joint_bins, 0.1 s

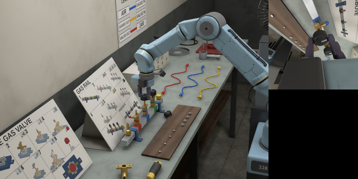R joints 100 43 5 82 -22 65 -96, -15 -588 147, 0 0 -100, -27 -96 0, 36. Torso joints 530. Base. Camera 1588 69 925, -84 -38 -39, -39 92 -5

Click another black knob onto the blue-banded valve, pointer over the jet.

127 128 128 128 128 127 129 0 128 128 128 128
